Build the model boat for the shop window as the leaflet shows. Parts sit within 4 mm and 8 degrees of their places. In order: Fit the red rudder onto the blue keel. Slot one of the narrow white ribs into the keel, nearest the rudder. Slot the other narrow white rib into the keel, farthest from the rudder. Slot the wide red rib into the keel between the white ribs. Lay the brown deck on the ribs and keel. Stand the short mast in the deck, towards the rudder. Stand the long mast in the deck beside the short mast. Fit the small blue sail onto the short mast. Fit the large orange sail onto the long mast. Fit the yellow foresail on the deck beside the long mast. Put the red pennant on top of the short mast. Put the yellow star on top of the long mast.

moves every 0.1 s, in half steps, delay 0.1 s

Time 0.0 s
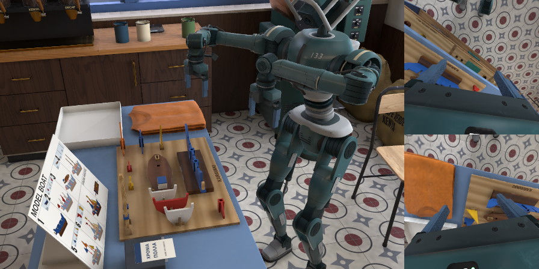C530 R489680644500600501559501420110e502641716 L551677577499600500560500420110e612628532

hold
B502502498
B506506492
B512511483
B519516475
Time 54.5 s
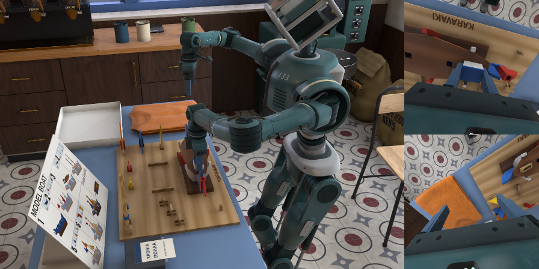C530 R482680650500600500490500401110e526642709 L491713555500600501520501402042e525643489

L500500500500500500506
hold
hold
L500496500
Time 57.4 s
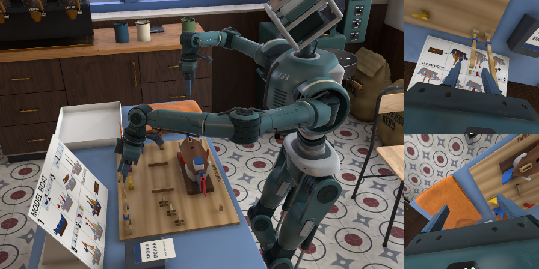C530 R482680650500600500490500401110e526642709 L431687506463593493520500402048e524638492

hold
hold
L500500502
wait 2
L498510500500500498484
L496518500
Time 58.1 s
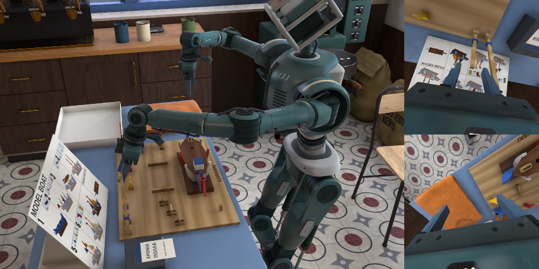C530 R482680650500600500490500401110e526642709 L431687507463593493520500402048e524638492

L496530500
L494536498502502500500
L496532498
L496520500
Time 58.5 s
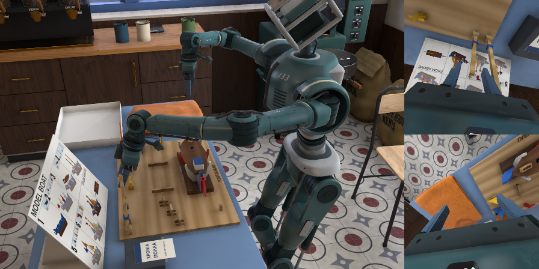C530 R482680650500600500490500401110e526642709 L430693506464593494520501402048e523641493

L498510500
hold
L500500500
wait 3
L500500500500500500468
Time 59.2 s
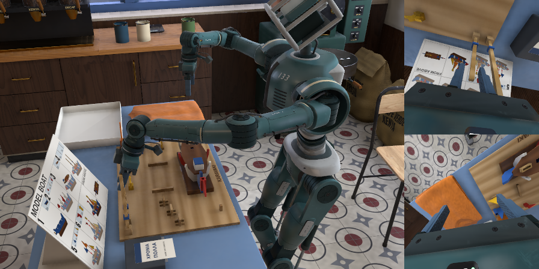C530 R482680650500600500490500401110e526642709 L430696506464593494520501402032e523642493

hold
hold
hold
hold
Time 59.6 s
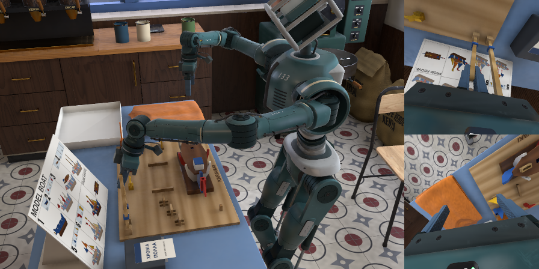C530 R482680650500600500490500401110e526642709 L430696506464593494520501402010e523642493

hold
L500494500
L500484500
L500474500
L500468500
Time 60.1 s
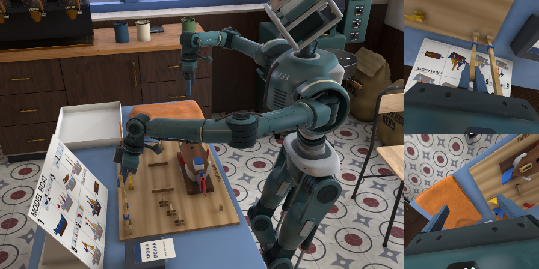C530 R482680650500600500490500401110e526642709 L430695506464593494520501402009e523642493

L500462502
L500454502
L515454515
L539458541
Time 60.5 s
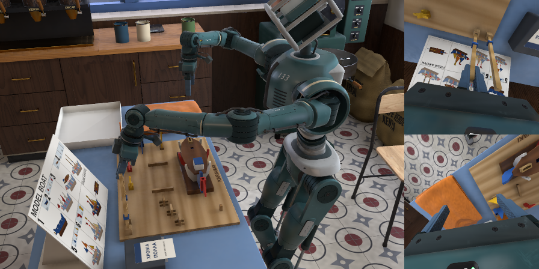C530 R482680650500600500490500401110e526642709 L430686506464593494519501402009e523638494

L557462561
L567466570
L568470574
L570470574
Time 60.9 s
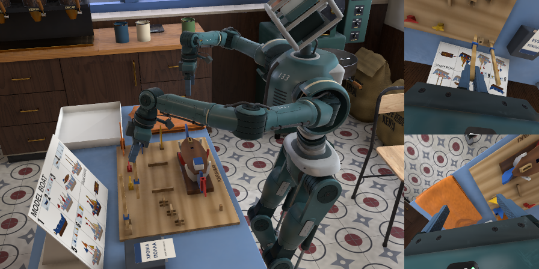C530 R482680650500600500490500401110e526642709 L441678518464593494519501402009e528632488

L570470574
L570470574500498500500
L568470574e503468508
L568470576
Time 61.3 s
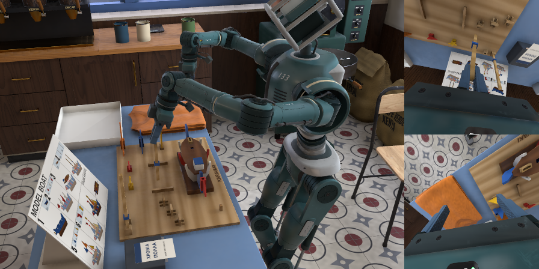C530 R482680650500600500490500401110e526642709 L457671535464593493520501402009e530626486

L568470576
L568470574
L568472574
L568476574
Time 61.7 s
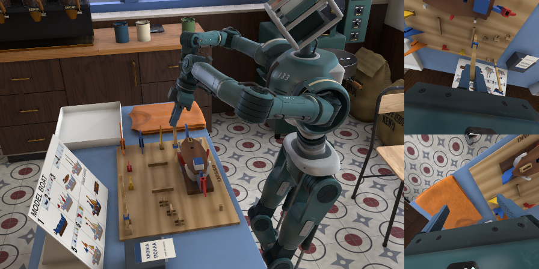C530 R482680650500600500490500401110e526642709 L472664551464593493520500402009e530620490

L559498565
L546528550
L530544531e489506515
L511540513e494508505
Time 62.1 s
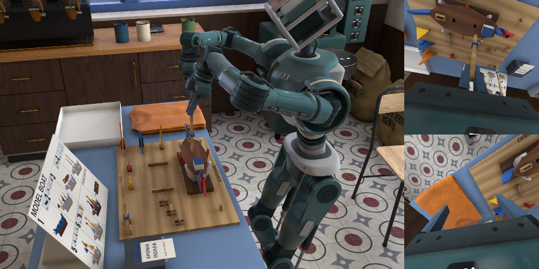C530 R482680650500600500490500401110e526642709 L485664565464593492520500402009e527616497

L502526502
hold
L500502500
hold
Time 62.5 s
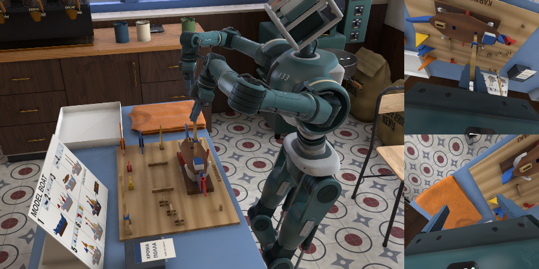C530 R482680650500600500490500401110e526642709 L486671567464593493520500402009e526618498

hold
L500502500
L502506500
L502510500
L500510500
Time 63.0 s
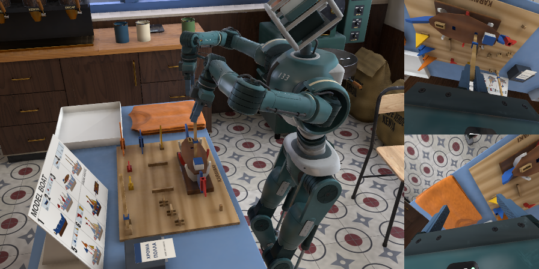C530 R482680650500600500490500401110e526642709 L487671567464593493520500402009e526618498

L500510500
L502510500
L502510500
L500510500
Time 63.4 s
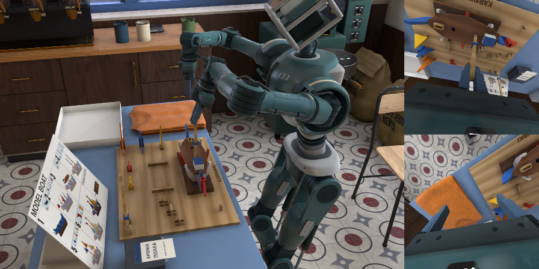C530 R482680650500600500490500401110e526642709 L487674567464593493520500402009e525619498

L500510500
L500510500
L500510500
L500510500
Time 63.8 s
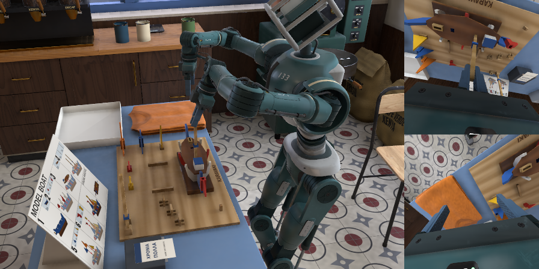C530 R482680650500600500490500401110e526642709 L487676567464593493520500402009e525620498

L500512500
L500512500
L500510500
L500510500
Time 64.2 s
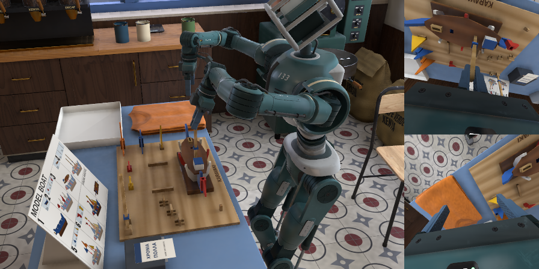C530 R482680650500600500490500401110e526642709 L487679567464593493520500402009e525621498

L500510500
L500510500
L500510500
L502510500
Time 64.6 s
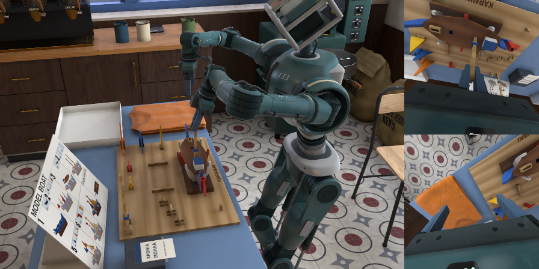C530 R482680650500600500490500401110e526642709 L487681567464593493520500402009e524622498

L502510500
L500510500
L500508500
hold
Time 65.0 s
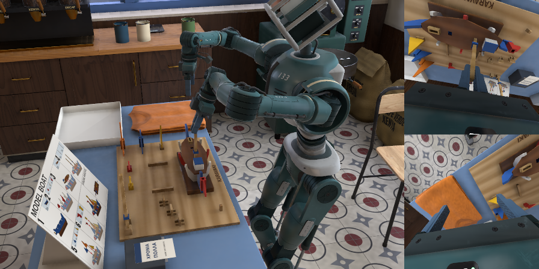C530 R482680650500600500490500401110e526642709 L487683567464593493520500402009e524623498

hold
hold
L500500500500500500523
hold
hold
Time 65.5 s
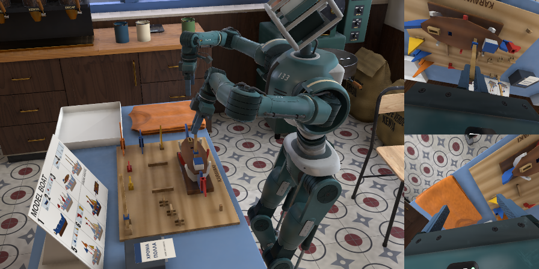C530 R482680650500600500490500401110e526642709 L487683567464593493520500402015e524624498

hold
hold
hold
L500494500
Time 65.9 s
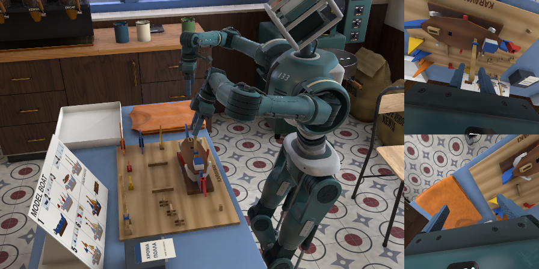C530 R482680650500600500490500401110e526642709 L487683567464593493520500402032e524624498

L500484500
L498464498
L496440496
L486438479
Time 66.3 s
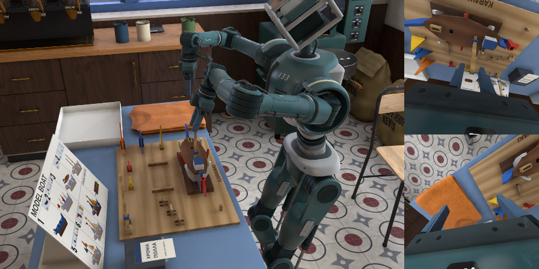C530 R482680650500600500490500401110e526642709 L487679567464593493520500402032e524622498

L462460449
L444484425
L439498415
L439502415
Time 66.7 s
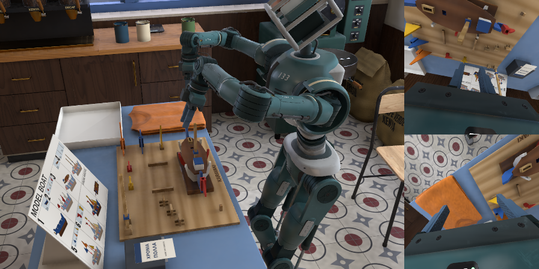C530 R482680650500600500490500401110e526642709 L478670554464593493520501402032e529620492

L441502417e521512468
L439502417
L439502417
L439504415
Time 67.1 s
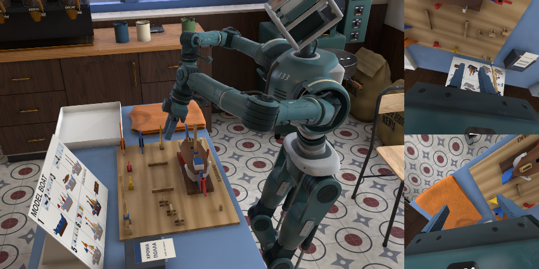C530 R482680650500600500490500401110e526642709 L464670536464593493520501402032e533624484

L441502417
L441502417
L439500417
L439502417
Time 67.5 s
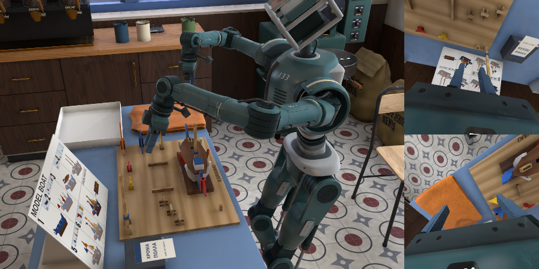C530 R482680650500600500490500401110e526642709 L451670517464593494520501402032e534627481

L438502419498500502500
L442506423
L449516432
L462526451
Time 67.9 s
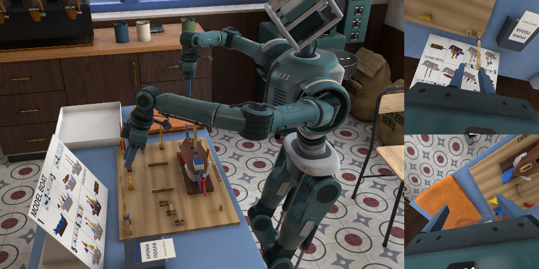C530 R482680650500600500490500401110e526642709 L438671499464593493520501402032e531630485

L480528476
L494522496
L500510502
hold
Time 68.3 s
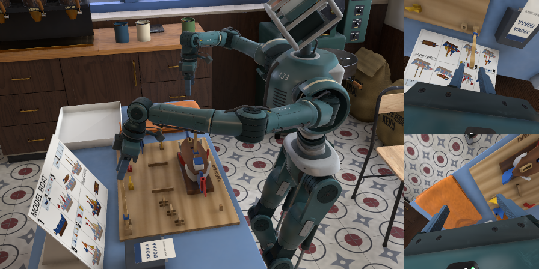C530 R482680650500600500490500401110e526642709 L434676494463593493520501402032e528634487

hold
L498510500
L496522500
L494534500500502498500
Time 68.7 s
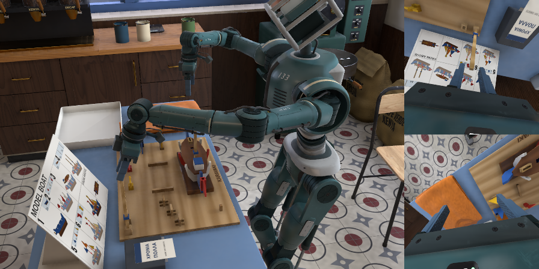C530 R482680650500600500490500401110e526642709 L434678494463593493520501402032e528634487

L494540500
L496534502
L498526500
L498512500
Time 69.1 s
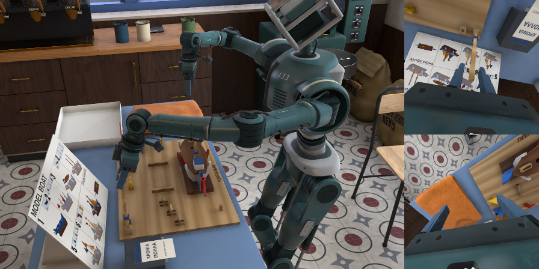C530 R482680650500600500490500401110e526642709 L432686494464593493519501402032e527638488

hold
L500500500
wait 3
L500500500500500500468
hold
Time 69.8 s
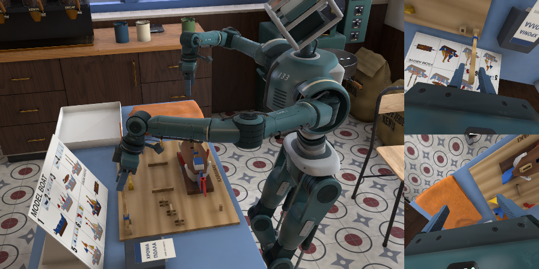C530 R482680650500600500490500401110e526642709 L432687494464593493519500402032e527639488

hold
hold
hold
hold
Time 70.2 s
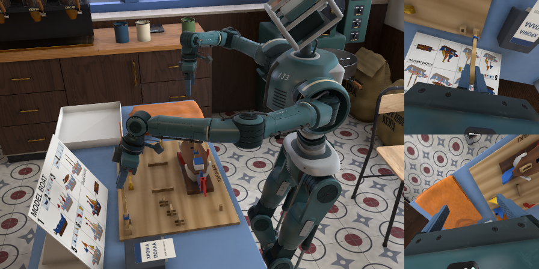C530 R482680650500600500490500401110e526642709 L432687494464593493519500402010e527639488

L500494500
L500484500
L500476500
L500470500
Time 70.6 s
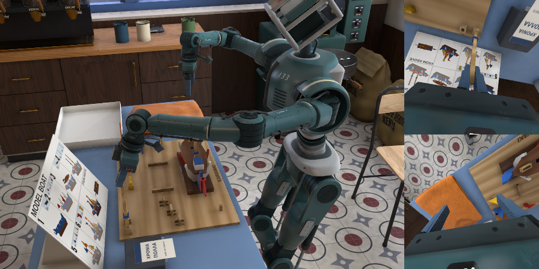C530 R482680650500600500490500401110e526642709 L432685494464593493519500402009e527638488

L498464500
L498458500
L509458517
L524462544
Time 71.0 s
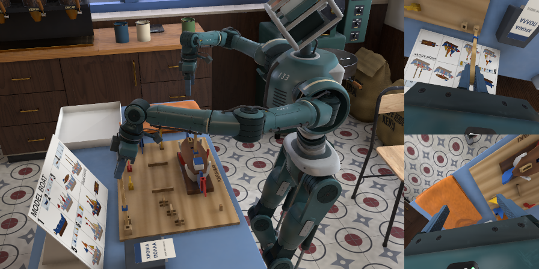C530 R482680650500600500490500401110e526642709 L432676494464593493519501402009e526635489

L537470567
L544476580e519472486
L545480586
L547482588
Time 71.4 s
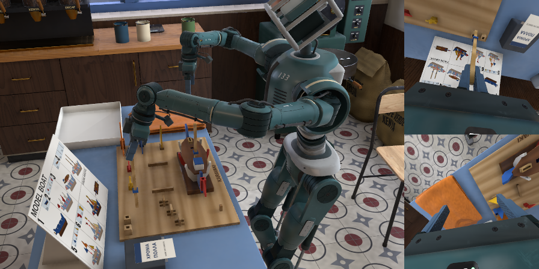C530 R482680650500600500490500401110e526642709 L441670509463593493519500402009e530629486

L547484588502500500500
L547482588
L547482590
L547480590
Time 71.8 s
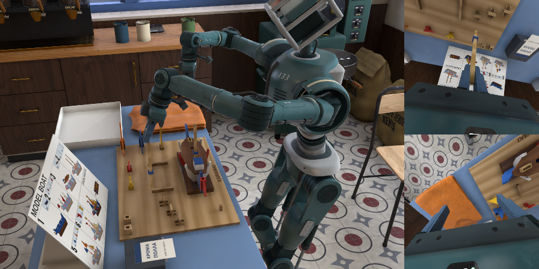C530 R482680650500600500490500401110e526642709 L451666529463593493520501402009e531625487

L547482588
L547482588
L547482588
L545482588
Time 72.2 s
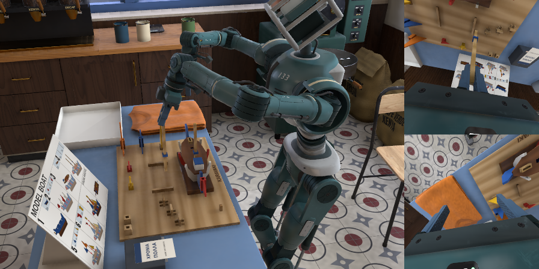C530 R482680650500600500490500401110e526642709 L461663546463593493520500402009e528620493

L545480588502500500500e486470547
L547482588
L547482588
L547482588
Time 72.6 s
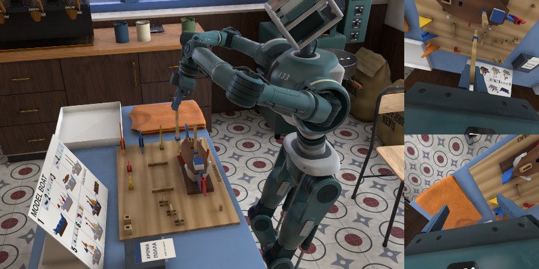C530 R482680650500600500490500401110e526642709 L472658568463593493520501402009e525614503

L543488582
L540504574
L528516550
L514522525
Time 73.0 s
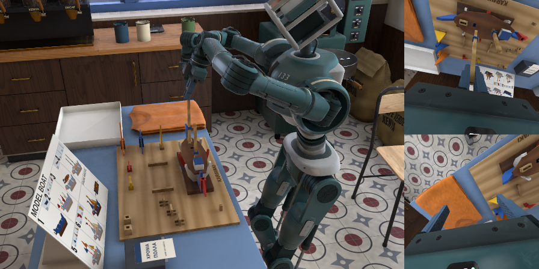C530 R482680650500600500490500401110e526642709 L482658585463593493520501402009e522611516

L503520506
L500510500
hold
hold
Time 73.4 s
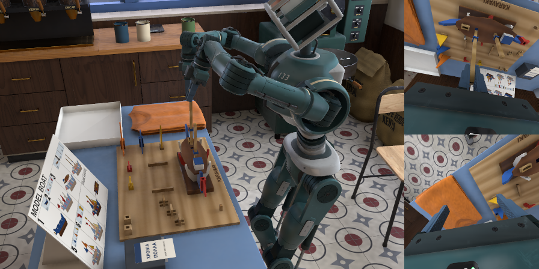C530 R482680650500600500490500401110e526642709 L483661587463593494520501402009e521612518

L500502500
L500508500
L500512500498498500500
L500512500
L500510500
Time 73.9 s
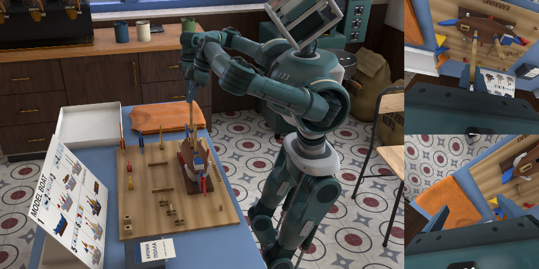C530 R482680650500600500490500401110e526642709 L483663587464593492520500402009e521612518

L500510500
L500510500
L500510500
L500510500
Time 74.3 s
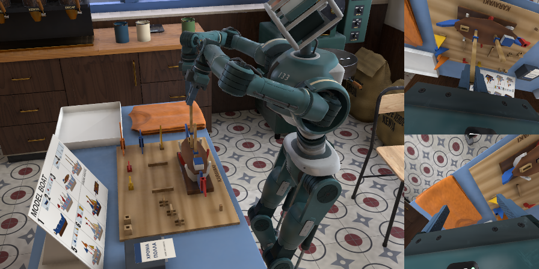C530 R482680650500600500490500401110e526642709 L483665587464593492521500402009e520613518

L500510500
L500512500
L500512500
L500512500
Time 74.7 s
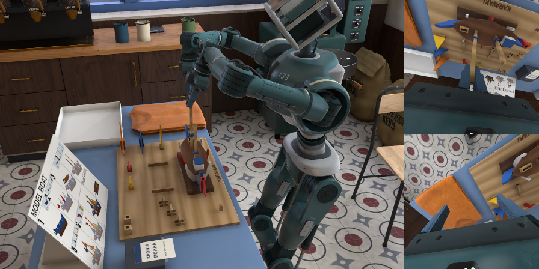C530 R482680650500600500490500401110e526642709 L483667587464593492521500402009e520614518

L500510500
L500510500
L502510500
L502512500
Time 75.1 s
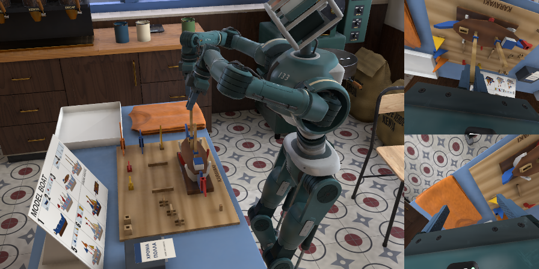C530 R482680650500600500490500401110e526642709 L483670587464593492521500402009e519615518

L500512500
L500510500
L500510500
L500512500
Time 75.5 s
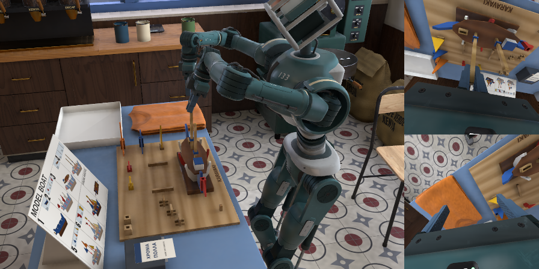C530 R482680650500600500490500401110e526642709 L483672587463593492521500402009e519617518

L500512500
L500508500500500498500
hold
hold
